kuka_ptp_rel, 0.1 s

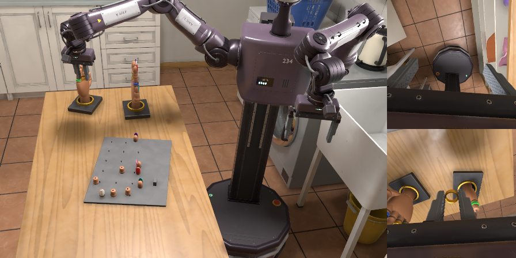R joints -9 134 -49 64 -70 59 54, 190 -738 1101, -18 0 -98, 1 -100 0, 22. L joints 143 0 -134 68 -77 64 144, 538 61 1184, 0 0 -100, 0 -100 0, 110. Torso joints 706. Base. Camera 1448 -215 1829, -81 -5 -59, -11 99 6

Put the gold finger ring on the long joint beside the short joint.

R: PTP_REL {A1 -1.82, A2 -0.40, A3 -3.54, A4 -3.30, A5 0.37, A6 3.36, A7 -2.57}
R: GRIP(0.0)
